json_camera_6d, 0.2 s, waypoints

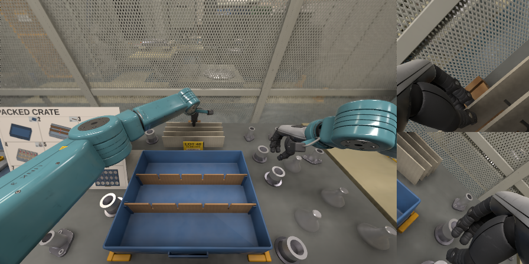R 260 68 430, 0 75 66, 0 -66 75, 16, tips 15 31 124, 24 62 125, 6 62 125. L -23 -45 683, 0 72 70, 0 70 -72, 0, tips 15 -39 125, 25 -54 126, 6 -55 126. Base. Head 0 41. Camera 1350, 0 -75 -66
{"right": {"position": [0.260, 0.068, 0.430], "rotation": [-1.000, 0.000, 0.000, 0.000, -0.659, 0.752], "gripper": 0.016, "thumb": [0.015, 0.031, 0.124], "index": [0.024, 0.062, 0.125], "middle": [0.006, 0.062, 0.125]}, "left": {"position": [-0.023, -0.045, 0.683], "rotation": [1.000, 0.001, 0.001, 0.000, 0.697, -0.717], "gripper": 0.000, "thumb": [0.015, -0.039, 0.125], "index": [0.025, -0.054, 0.126], "middle": [0.006, -0.055, 0.126]}, "base": [0.000, 0.000, 0.000], "head": [0.001, 0.722]}

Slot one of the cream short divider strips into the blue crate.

{"right": {"position": [0.260, 0.068, 0.430], "rotation": [-1.000, 0.000, 0.000, 0.000, -0.659, 0.752], "gripper": 0.016, "thumb": [0.015, 0.031, 0.124], "index": [0.024, 0.062, 0.125], "middle": [0.006, 0.062, 0.125]}, "left": {"position": [-0.023, -0.045, 0.684], "rotation": [1.000, 0.004, -0.002, -0.004, 0.697, -0.717], "gripper": 0.000, "thumb": [0.018, -0.062, 0.115], "index": [0.022, -0.045, 0.121], "middle": [0.005, -0.046, 0.120]}, "base": [0.000, 0.000, 0.000], "head": [0.001, 0.723]}
